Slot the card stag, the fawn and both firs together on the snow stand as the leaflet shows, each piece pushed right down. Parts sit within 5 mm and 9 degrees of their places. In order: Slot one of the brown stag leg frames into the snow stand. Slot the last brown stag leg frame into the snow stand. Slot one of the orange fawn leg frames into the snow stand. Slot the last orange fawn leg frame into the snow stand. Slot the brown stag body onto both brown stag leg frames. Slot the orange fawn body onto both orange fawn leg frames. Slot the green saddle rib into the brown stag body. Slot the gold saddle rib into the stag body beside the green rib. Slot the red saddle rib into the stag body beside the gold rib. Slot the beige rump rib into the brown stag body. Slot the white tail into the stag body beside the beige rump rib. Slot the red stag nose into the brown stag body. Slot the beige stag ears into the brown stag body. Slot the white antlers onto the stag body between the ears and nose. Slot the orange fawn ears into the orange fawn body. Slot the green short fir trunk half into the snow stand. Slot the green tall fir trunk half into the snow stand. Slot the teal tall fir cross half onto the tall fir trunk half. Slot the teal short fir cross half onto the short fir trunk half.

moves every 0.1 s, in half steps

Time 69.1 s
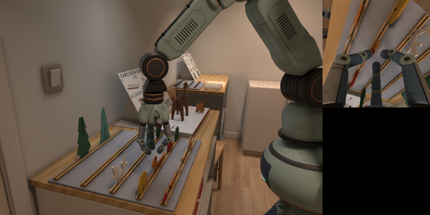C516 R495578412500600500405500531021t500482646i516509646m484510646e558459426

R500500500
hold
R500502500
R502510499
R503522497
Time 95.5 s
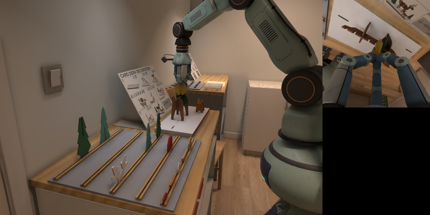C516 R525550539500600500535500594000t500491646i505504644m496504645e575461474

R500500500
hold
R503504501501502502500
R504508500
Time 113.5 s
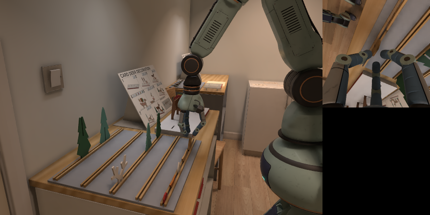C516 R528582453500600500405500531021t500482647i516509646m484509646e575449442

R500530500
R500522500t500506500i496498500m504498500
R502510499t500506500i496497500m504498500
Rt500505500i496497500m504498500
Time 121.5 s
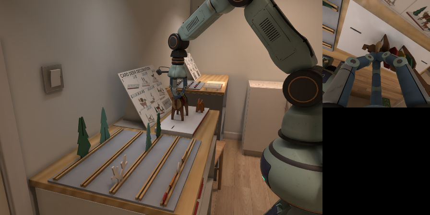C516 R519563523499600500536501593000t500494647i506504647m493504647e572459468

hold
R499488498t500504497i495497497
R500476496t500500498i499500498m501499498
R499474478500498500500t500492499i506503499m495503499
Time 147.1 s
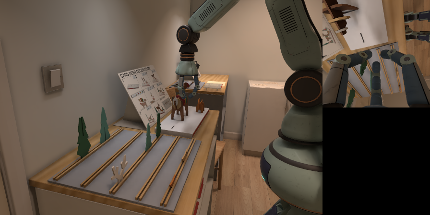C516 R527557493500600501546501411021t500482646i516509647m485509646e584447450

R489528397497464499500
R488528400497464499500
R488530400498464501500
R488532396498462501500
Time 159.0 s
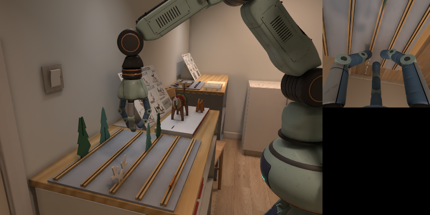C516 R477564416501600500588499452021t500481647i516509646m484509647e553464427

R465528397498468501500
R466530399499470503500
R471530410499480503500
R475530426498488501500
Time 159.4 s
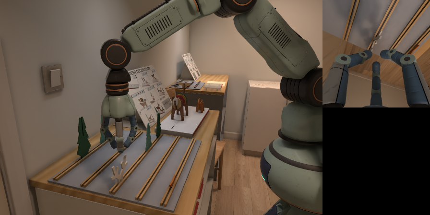C516 R471570398501600500594499467021t500481647i516509646m484509647e547470419

R482528451498494501500
R490524472
R496514486
hold
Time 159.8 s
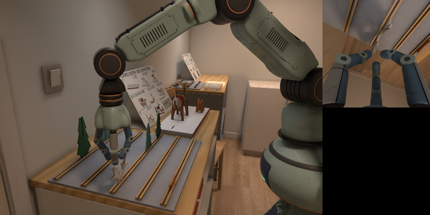C516 R469574392501600500595499468021t500481647i516509646m484509647e543476415

hold
hold
R499510503
R498522505501498502500
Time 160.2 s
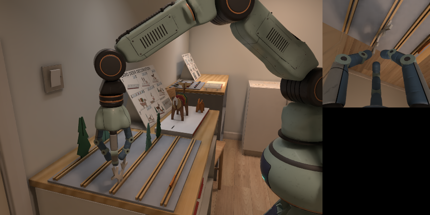C516 R469575392500600500595499469021t500481647i516509646m484509647e543476415

R499532503
R501536502500500500500
R500538500
R500538500t500505500i496498500m504498500
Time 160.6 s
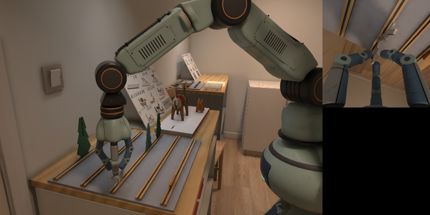C516 R469583393500600500595500469021t500481647i516509646m484509647e541479415

R500534500
R500526500t500505500m504497500
R500514500t500505500i496498500m504497500
Rt500505500i496498500m504497500
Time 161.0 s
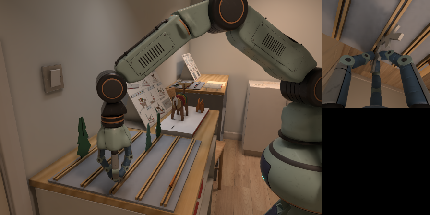C516 R469588393500600500595500469009t500488647i511507647m489506647e539481414

Rt500505500i496498500m505497500
Rt500500499i496497500m501500500
Rt500499499i495497500m500500499
Rt500508496i493495496m509494495
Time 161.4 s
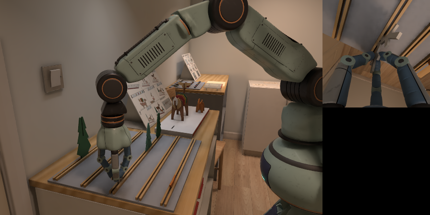C516 R469588393500600500595500469006t500488647i508505647m490506647e539481414

R500498500t500521489i480488484m524486483
R500486500t500531480i470481470m534480470
R501470502t500533476i467479464m534478465
R506456513500502500500i467479465m532478466
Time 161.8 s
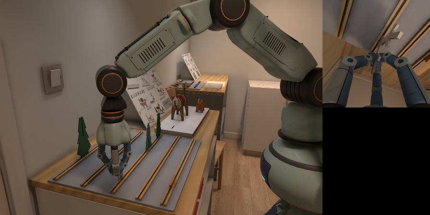C516 R469584393500600500595500469000t500492646i505505645m495505645e540480415

R509444531500504500500t500531477m533478465
R519442557500510500500
R526444578500516500500
R529448590500522500500
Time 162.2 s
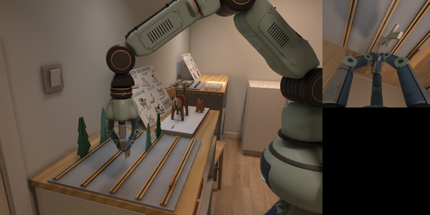C516 R474571407499600500592501460000t500492646i505505645m495505645e547470421

R528454593501528497500
R531458598501530497500
R533462597501530497500
R533464599502530499500
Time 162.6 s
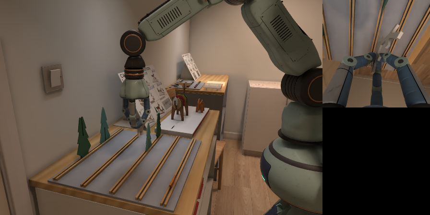C516 R481562428500600500580500440000t500492646i505505645m495505645e556461431

R533468599502530499500
R533470597500530500500
R532470600500530500500
R533472599501530497500
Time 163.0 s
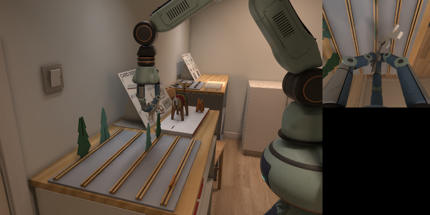C516 R488555450499600499564500423000t500492646i505505645m495505645e564455439

R532474600501530497500
R532474600502530499500
R534474601502530499500
R534476601502530499500
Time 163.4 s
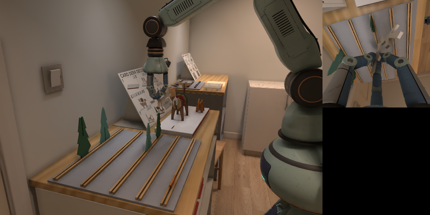C516 R496550472500600499545499411000t500492646i505505645m495505645e570453446

R534476601502530499500
R532478602502530499500
R532480600502530499500
R534480601502530499500
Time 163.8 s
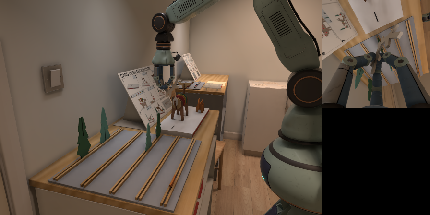C516 R503545494500600500523500403000t500492646i505505645m495505645e573453452

R534480601500530500500
R534482601500530500500
R535484603501530497500
R532484602502530499500
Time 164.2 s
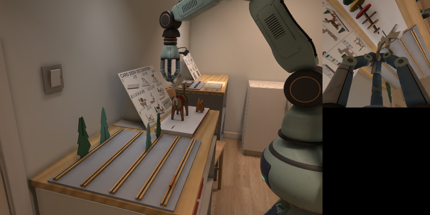C516 R511541516500600499500499400000t500492646i505505645m495505645e573455461

R533486603502530499500
R535486603502530499500
R535488603502530499500
R535492603502528499500
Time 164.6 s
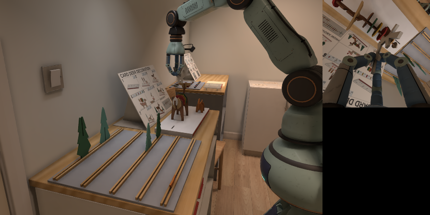C516 R518538539500600499477499403000t500492646i505505645m495505645e573461472

R534496601500524500500
R532498591500518500500
R526504574502510499500
R517510552502506499500
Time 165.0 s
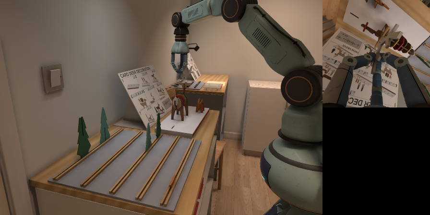C516 R525538558500600499466499406000t500492646i505505645m495505645e572470485

R510514533
R506510517
hold
hold
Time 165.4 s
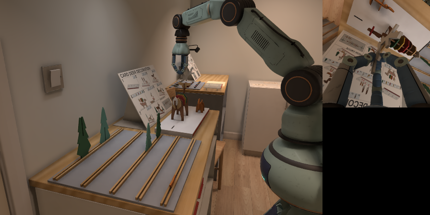C516 R526539561500600500465500406000t500492646i505505645m495505645e572473489

hold
hold
R502504499501502497500
R503510501502504495500
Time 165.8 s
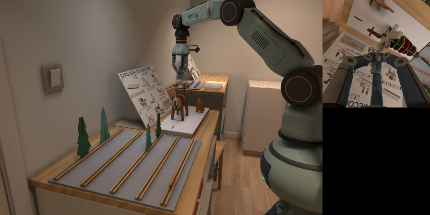C516 R526540561501600500464501407000t500492646i505505645m495505645e572473489

R502514499
R500518500
R500520500
R500524500
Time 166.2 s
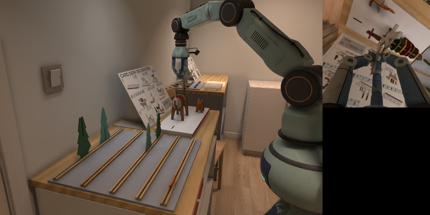C516 R526544561502600500464501407000t500492646i505505645m495505645e572474489

R500524500
R500522500
R500520500
R500518500
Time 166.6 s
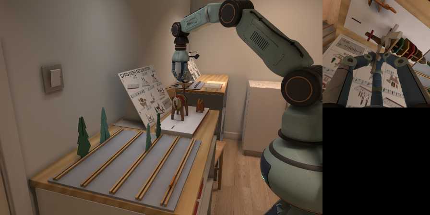C516 R526549561502600500464501407000t500492646i505505645m495505645e571474489

R500512500
hold
hold
Rt500524484i474483476m527483476
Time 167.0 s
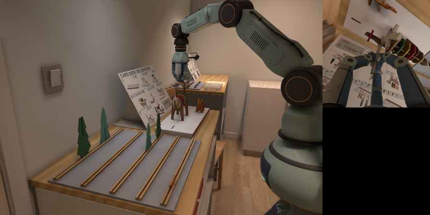C516 R526550561502600501464501407000t500492646i505505645m495505645e571475489

Rt500509496i490494494m510493494
Rt500499500i501500500m499500500
Rt500497500i502501500m498501500
Rt500496499i504502499m496502499
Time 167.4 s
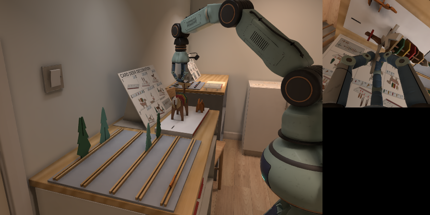C516 R526550561502600501464501407005t500488647i507506646m493507646e571475489

Rt500493499i507503500m493503500
Rt500492500m493502501
Rt500496500i505502501m494502501
Rt500499501i503501501
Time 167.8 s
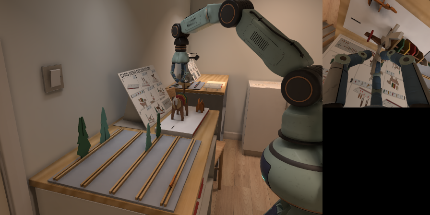C516 R526550561502600501464501407019t500481646i514509646m486509646e571475489

hold
hold
R500486500
R500470500
R502460499
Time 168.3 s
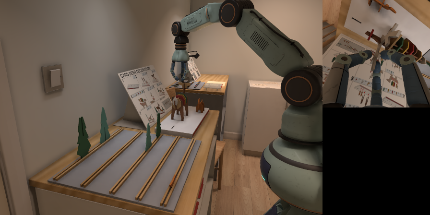C516 R526547561502600501464501407020t500482647i515509646m485510646e571474489

R500456500i501500501m499500501
R499456498i501500501
R499462494i501500500
R498474477
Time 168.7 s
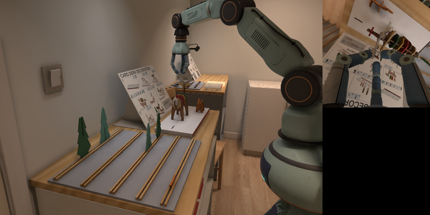C516 R526538560502600501464501407021t500482647i516509647m484510647e572472488

R495486454500496500500
R492498429500490500500
R491508412498484501500
R491514401499476503500
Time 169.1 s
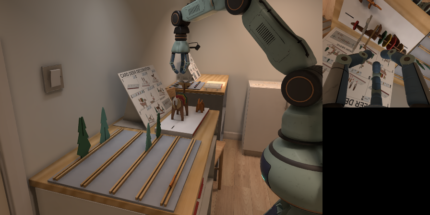C516 R525537546502600501470501405021t500482647i516509647m484510647e574463477

R491518397499470503500
R491520397499468503500
R489522397499468503500
R489524397499468503500
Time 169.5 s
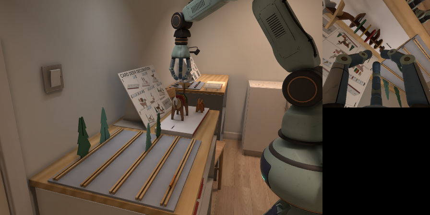C516 R523542523500600501494501400021t500482647i516509647m484510647e579453462

R489524397499466503500
R492526398499466503500
R491528397497466503500
R491528397497468503500
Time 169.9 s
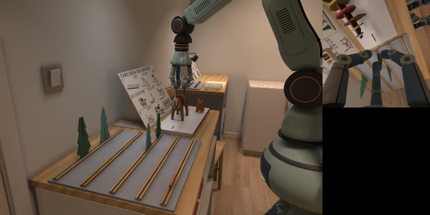C516 R520548500497600501519501402021t500482647i516509647m484510647e583448452

R489528397497468503500
R489528397496466502500
R490530399496468502500
R490530399497468503500
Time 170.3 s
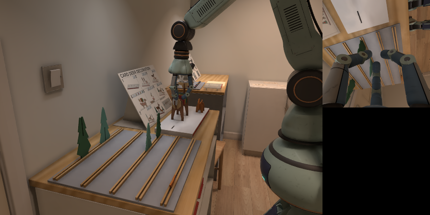C516 R518554478496600498543500410021t500482647i516509647m484510647e585446445

R492530398497466503500
R491532397497466503500
R490532399496468502500
R491534401496468502500
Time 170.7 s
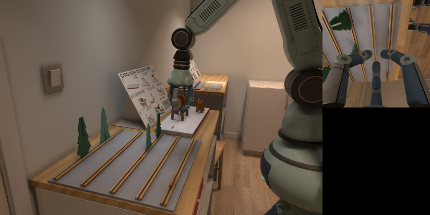C516 R516561455495600496564501423021t500482647i516509647m484510647e584445440

R490536399496466502500
R491536401495466502500
R491536401495468502500
R491536401496468502500
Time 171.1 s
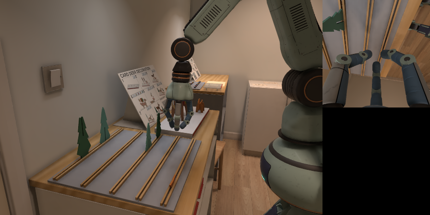C516 R514569433495600493582500442021t500482647i516509647m484510647e579447436

R490540399496466502500
R488542400495468502500
R489542406495472502500
R491542416496480502500
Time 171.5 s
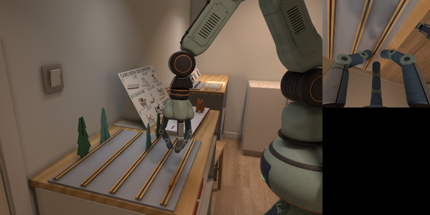C516 R512578412496599490593500464021t500482647i516509647m484510647e570451429

R494540433497490499500
R495534454497496499500
R497526473498498501500
R497514488
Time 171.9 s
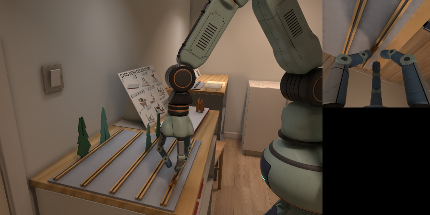C516 R511586400497599489595499469021t500482647i516509647m484510647e563456424

hold
hold
hold
R499510498
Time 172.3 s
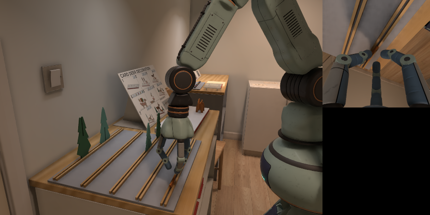C516 R511586400497599488595500469021t500482647i516509647m484510647e562456423

R501520497
R501528497
R501532497t500506500i496497500m505497500
R499530498
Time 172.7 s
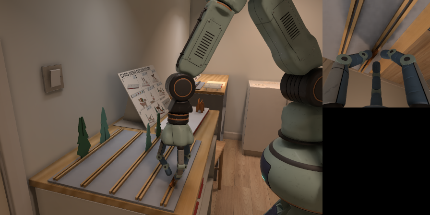C516 R511592400497599488595499469019t500483647i515509647m485509647e559459422

R499522498t500506500i496497500m505497500
R500512500t500506500i495497500m505496500
Rt500506500i495498500m505496500
Rt500500499i501501500m506496499
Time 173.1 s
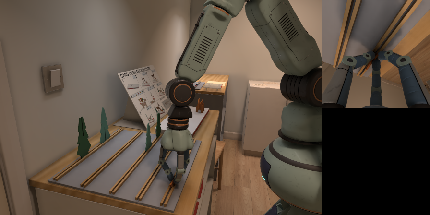C516 R511595400497599488595500469007t500489648i510506647m490506648e557460422

Rt500503498i499499499m503498498
Rt500516491i484490490m517490488
Rt500528483i471483477m528483475
R500498500t500534475i465479466m534478464
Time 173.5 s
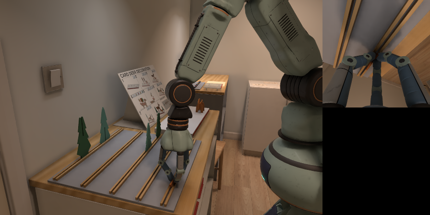C516 R511595400497599488595500469000t500490647i506505645m495505646e557461422

R502486499i468480468m533478466
R503472503i468480467m534479464
R507466516t500532476
R509466535500504500500
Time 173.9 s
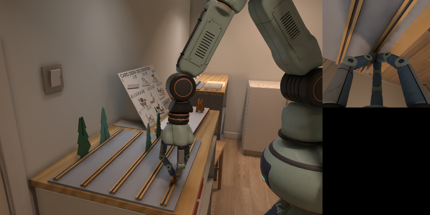C516 R511590401496599488595500469000t500492646i506505644m496505645e561458423

R516466561500510500500
R522466584500516500500
R528470597500526500500
R531472602500532500500
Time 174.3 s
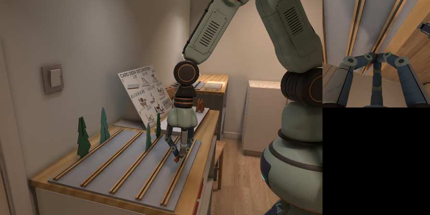C516 R516583418494599488590500457000t500492646i506505644m496505645e570451432

R531474604502534499500
R530476605502536499500
R530478605502536499500
R530480605502536499500
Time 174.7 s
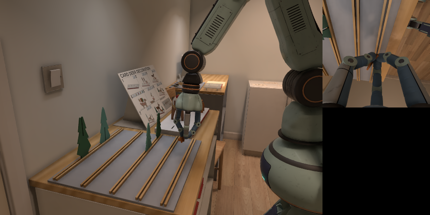C516 R523578440491599490576500435000t500492646i506505644m496505645e580447439

R531480609502536499500
R530482607501536497500
R530482605501536497500
R530484607504536498500
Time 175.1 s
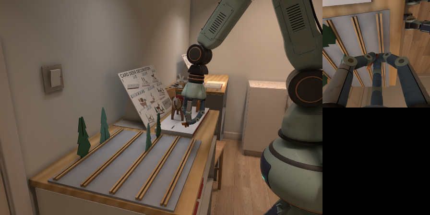C516 R529573464489599492555499416000t500492646i506505644m496505645e586445444

R531484604504534498500
R530484607502536499500
R531486609502536499500
R530488607501536497500
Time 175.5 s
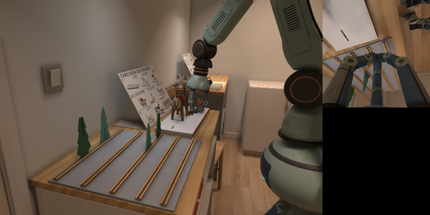C516 R536570487487599495531499405000t500492646i506505644m496505645e588445449

R530488607501536497500
R531488609502536499500
R531490609502536499500
R531492609502536499500
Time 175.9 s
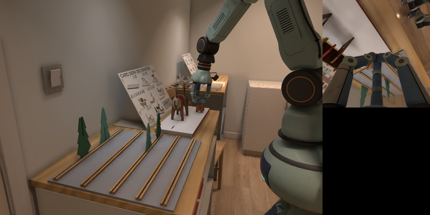C516 R543567510487599498504499400000t500492646i506505644m496505645e587448458

R530494607502536499500
R530494607502536499500
R530496607502534499500
R530500605502532499500
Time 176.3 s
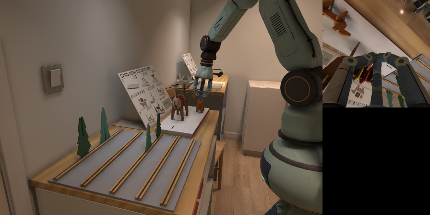C516 R551565537487599502475499403000t500492646i506505644m496505645e587454473

R526504598502524499500
R523508582502516499500
R516514556
R508516533502502499500
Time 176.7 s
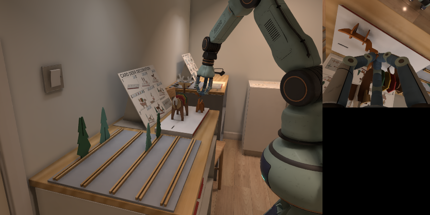C516 R555567551488599503465499406000t500492646i506505644m496505645e587459481

R505510515
hold
hold
hold
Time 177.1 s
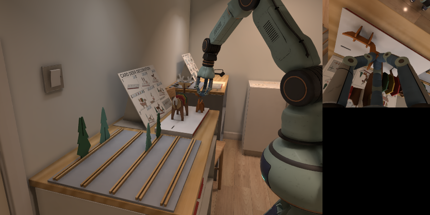C516 R556568553488599504465500406000t500492646i506505644m496505645e587460482

R497504499504502500500
R496508500509506500500
R497512499
R499514498
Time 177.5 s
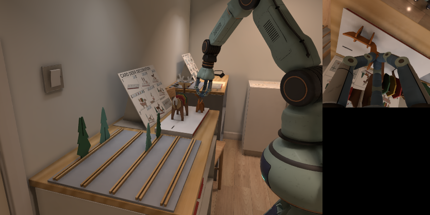C516 R555570553488599508462503407000t500492646i506505644m496505645e586460481

R500516500
R500516500
hold
hold
